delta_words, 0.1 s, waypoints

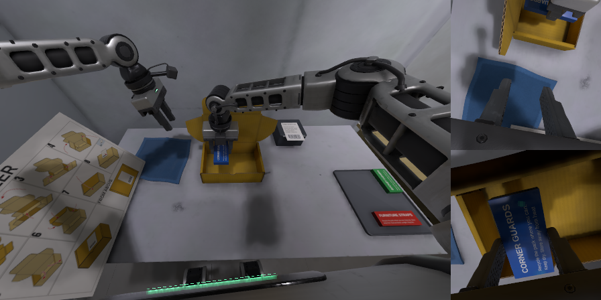R -16 431 356, 0 100 0, 100 0 1, 53. L -182 319 382, 26 97 1, 2 0 -100, 38. Base. Head -5 50. Camera 544, 0 77 64, 100 0 0

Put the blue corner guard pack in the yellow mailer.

R down 70 close 10 L up 1 near 1 close 1 B501500500 E500499
